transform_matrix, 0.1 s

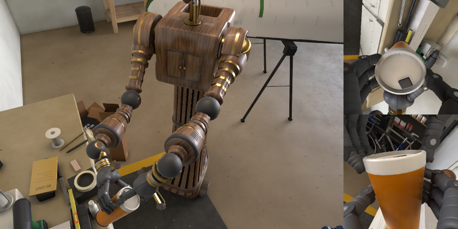R 798 0 275, 59 75 -30, 76 -38 53, 71, tips 0 -48 144, 23 42 146, 0 41 147, -23 40 147. L 784 38 315, 28 -54 -79, 76 -38 52, 79, tips 0 48 144, 23 -41 146, 0 -48 146, -23 -43 146. Camera 1135 326 1165, -66 -25 -70, -36 93 1
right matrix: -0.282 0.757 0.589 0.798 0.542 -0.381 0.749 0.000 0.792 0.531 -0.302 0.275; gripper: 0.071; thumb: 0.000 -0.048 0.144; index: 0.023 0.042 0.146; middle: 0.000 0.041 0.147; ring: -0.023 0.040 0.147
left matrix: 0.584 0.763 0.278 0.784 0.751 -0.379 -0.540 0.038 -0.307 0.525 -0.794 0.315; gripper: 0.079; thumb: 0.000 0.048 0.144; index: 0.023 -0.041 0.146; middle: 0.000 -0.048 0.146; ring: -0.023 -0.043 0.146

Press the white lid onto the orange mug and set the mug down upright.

right matrix: -0.282 0.757 0.589 0.798 0.541 -0.382 0.749 0.001 0.793 0.530 -0.302 0.277; gripper: 0.056; thumb: 0.000 0.004 0.128; index: 0.023 0.014 0.141; middle: 0.000 0.011 0.140; ring: -0.023 0.010 0.141
left matrix: 0.583 0.761 0.285 0.784 0.753 -0.373 -0.542 0.037 -0.306 0.530 -0.790 0.314; gripper: 0.064; thumb: 0.000 -0.004 0.128; index: 0.023 -0.011 0.139; middle: 0.000 -0.018 0.142; ring: -0.023 -0.014 0.140
